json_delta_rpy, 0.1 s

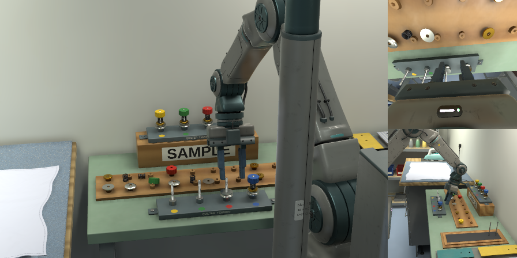R 508 71 58, -32 3 -95, -9 -100 -1, 38. Base. Camera -845 466 791, 90 -20 -40, -22 -97 -2

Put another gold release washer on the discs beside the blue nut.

{"arm": {"position": {"x": 8.7, "y": -16.1, "z": 1.3}, "rotation": {"roll": -0.8, "pitch": -3.5, "yaw": -0.1}}}
